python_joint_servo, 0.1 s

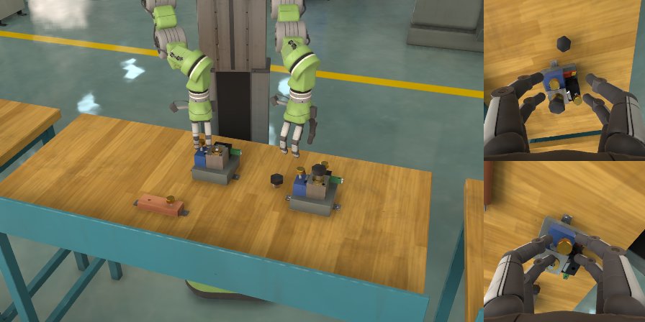R joints -25 -37 70 72 131 133 -35, 375 -60 116, 0 0 -100, -98 -18 1, 32, tips 19 -24 147, 18 24 147, -18 24 146, -18 -23 146. L joints 5 -26 86 45 50 -134 16, 476 232 173, 0 0 -100, -88 48 0, 64, tips 19 40 147, 18 -40 147, -18 -40 147, -18 40 147. Torso joints 843. Base. Camera 1732 171 991, -82 -7 -57, -7 100 -2
right.servo_j([-0.437, -0.643, 1.222, 1.252, 2.285, 2.321, -0.603])
right.gripper.move(0.032)
right.move_thumb(0.019, -0.024, 0.147)
right.move_index(0.018, 0.024, 0.147)
right.move_middle(-0.018, 0.024, 0.146)
right.move_ring(-0.018, -0.023, 0.146)
left.servo_j([0.087, -0.445, 1.506, 0.786, 0.866, -2.334, 0.276])
left.gripper.move(0.064)
left.move_thumb(0.019, 0.040, 0.147)
left.move_index(0.018, -0.040, 0.147)
left.move_middle(-0.018, -0.040, 0.147)
left.move_ring(-0.018, 0.040, 0.147)
torso.move(0.843)
base.move(0.000, 0.000, 0.000)

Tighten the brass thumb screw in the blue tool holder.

right.servo_j([-0.440, -0.699, 1.299, 1.205, 2.316, 2.267, -1.085])
right.gripper.move(0.033)
right.move_thumb(0.018, -0.024, 0.147)
